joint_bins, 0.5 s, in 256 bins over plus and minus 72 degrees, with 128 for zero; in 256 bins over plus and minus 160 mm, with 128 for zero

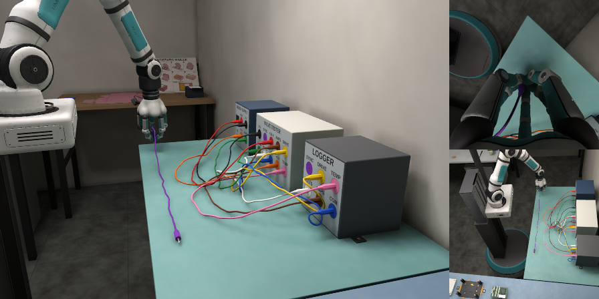R joints -38 28 121 9 27 53, 417 300 53, 2 11 -99, 92 -40 -3, 6, tips 0 -10 144, 9 -3 141, 6 8 143, -5 12 144, -12 -7 144. Torso joints 666. Base. Camera 217 -1003 393, 33 90 -29, 94 -35 -1

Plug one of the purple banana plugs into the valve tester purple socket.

129 126 130 128 129 127 0 128 128 128 128 128 128 129 127 128 126 127 129 128 129 128 128 128 128 128
